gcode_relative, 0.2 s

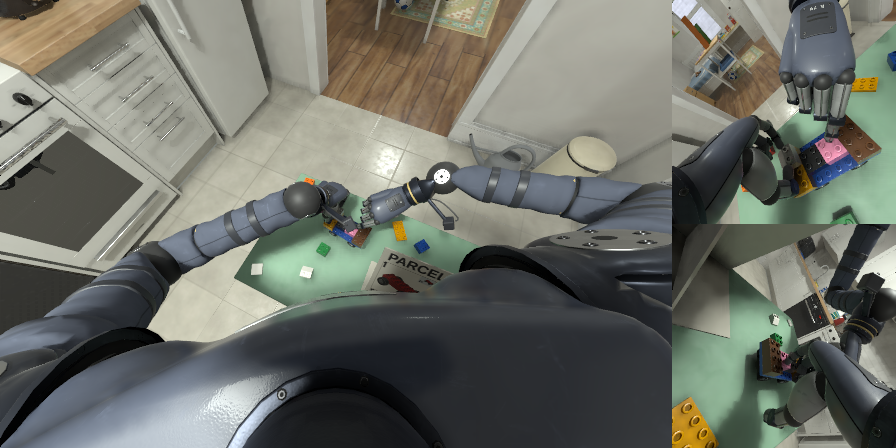R 337 -164 63, 24 29 -93, -32 93 21, 51, tips 15 1 124, 15 92 125, 6 44 74, -10 40 66, -21 39 60. L 383 -74 67, -3 2 -100, -70 72 4, 16, tips 18 -25 108, 18 -66 108, 6 -45 63, -10 -43 56, -22 -42 51. Base. Head -13 67. Camera 104 -12 655, 38 -8 -92, -22 -98 0

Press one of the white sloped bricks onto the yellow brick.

T1 G91 G1 X0.0 Y0.0 Z0.0 A0.0 B0.0 C0.0 S49.8
T2 G91 G1 X0.1 Y0.1 Z4.0 A0.0 B0.0 C0.0 S0.9
